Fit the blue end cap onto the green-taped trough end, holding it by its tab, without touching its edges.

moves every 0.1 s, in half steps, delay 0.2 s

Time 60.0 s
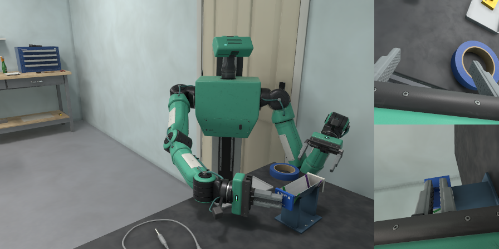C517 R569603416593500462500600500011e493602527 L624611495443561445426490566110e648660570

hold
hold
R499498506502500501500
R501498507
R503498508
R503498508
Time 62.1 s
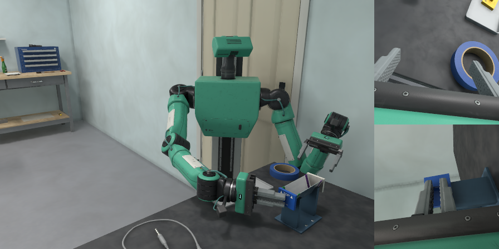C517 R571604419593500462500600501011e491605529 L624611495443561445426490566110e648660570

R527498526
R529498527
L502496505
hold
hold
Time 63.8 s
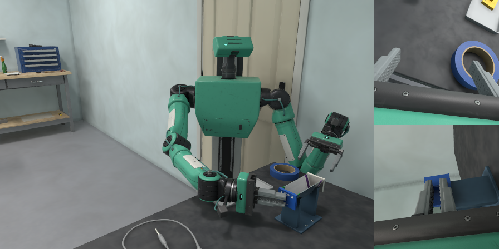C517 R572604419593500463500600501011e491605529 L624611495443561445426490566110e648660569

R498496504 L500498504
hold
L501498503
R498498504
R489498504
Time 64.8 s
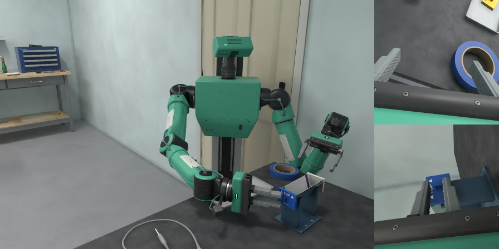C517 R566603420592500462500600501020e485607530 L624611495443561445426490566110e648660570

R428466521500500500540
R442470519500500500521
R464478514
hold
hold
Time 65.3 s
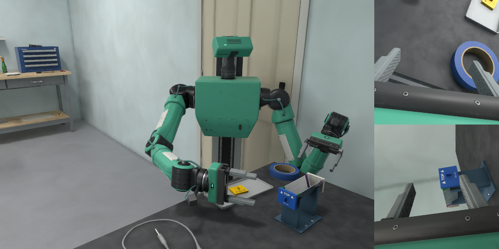C517 R549597423592500462500600501071e470608533 L624611495443561445426490566110e648660570

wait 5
R499498502
hold
R497498501
hold
hold
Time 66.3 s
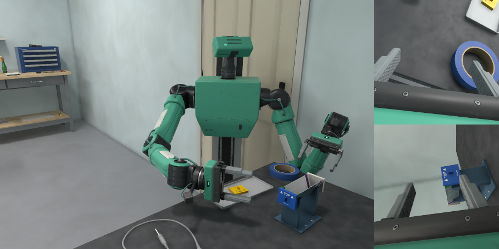C517 R549596423592500462500600501071e470608533 L624611495443561445426490566110e648660570

hold
hold
hold
hold
hold
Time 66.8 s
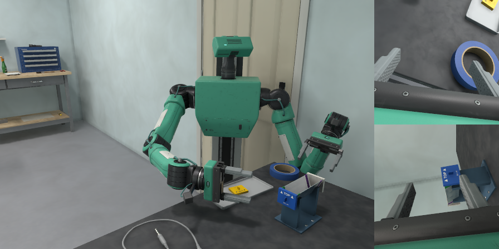C517 R549596423592500462500600501071e470608533 L624611495443561445426490566110e648660570

hold
hold
hold
hold
hold
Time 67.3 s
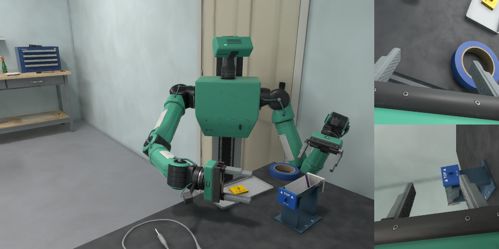C517 R549596423592500462500600501071e470608533 L624611495443561445426490566110e648660570

done
